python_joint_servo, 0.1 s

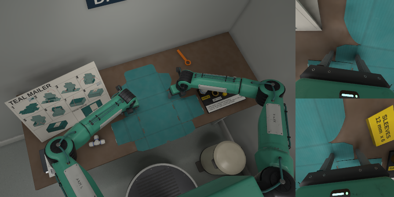R joints 72 42 -100 89 78 -66 50, 601 -239 14, 1 5 -100, 0 -100 -5, 72. L joints 73 20 -101 81 77 -69 64, 604 54 14, 0 -4 -100, -1 -100 4, 72. Torso joints 700. Base. Camera 270 161 1163, 30 -19 -94, -36 -93 8
right.servo_j([1.265, 0.733, -1.742, 1.557, 1.363, -1.152, 0.881])
right.gripper.move(0.072)
left.servo_j([1.274, 0.356, -1.757, 1.421, 1.341, -1.211, 1.120])
left.gripper.move(0.072)
torso.move(0.700)
base.move(0.000, 0.000, 0.000)

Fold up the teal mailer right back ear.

right.servo_j([1.261, 0.727, -1.741, 1.552, 1.365, -1.148, 0.882])
left.servo_j([1.269, 0.349, -1.756, 1.412, 1.344, -1.209, 1.118])
